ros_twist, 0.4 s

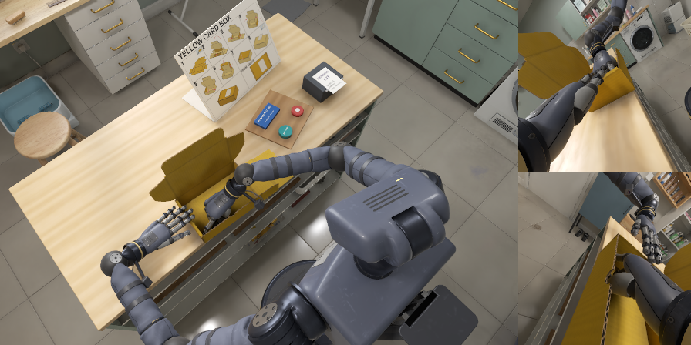R 469 130 856, 1 21 -98, 5 98 21, 0, tips 32 78 94, 29 110 121, 5 40 64, -10 37 59, -22 37 54. L 508 270 891, 4 -41 -91, -8 91 -41, 28, tips 56 -104 75, 27 -144 97, 4 -151 106, -18 -145 97, -40 -123 85. Base. Camera 78 260 2025, 34 -28 -90, -66 -75 -1

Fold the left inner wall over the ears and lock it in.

right_twist: {linear: {x: -0.001, y: 0.003, z: -0.004}, angular: {x: 0.00, y: 0.00, z: 0.00}}
right_gripper: {position: 0.000}
right_thumb: {thumb_x: 0.000, thumb_y: 0.000, thumb_z: 0.000}
right_index: {index_x: 0.000, index_y: 0.000, index_z: 0.000}
right_middle: {middle_x: 0.000, middle_y: 0.000, middle_z: 0.000}
right_ring: {ring_x: 0.000, ring_y: 0.000, ring_z: 0.000}
right_little: {little_x: 0.000, little_y: 0.000, little_z: 0.000}
left_twist: {linear: {x: -0.001, y: -0.009, z: -0.038}, angular: {x: 0.00, y: 0.00, z: 0.00}}
left_gripper: {position: 0.029}
left_thumb: {thumb_x: 0.000, thumb_y: 0.000, thumb_z: 0.000}
left_index: {index_x: 0.000, index_y: 0.000, index_z: 0.000}
left_middle: {middle_x: 0.000, middle_y: 0.000, middle_z: 0.000}
left_ring: {ring_x: 0.000, ring_y: 0.000, ring_z: 0.000}
left_little: {little_x: 0.000, little_y: 0.000, little_z: 0.000}
cmd_vel: {linear: {x: 0.000, y: 0.000}, angular: {z: 0.000}}
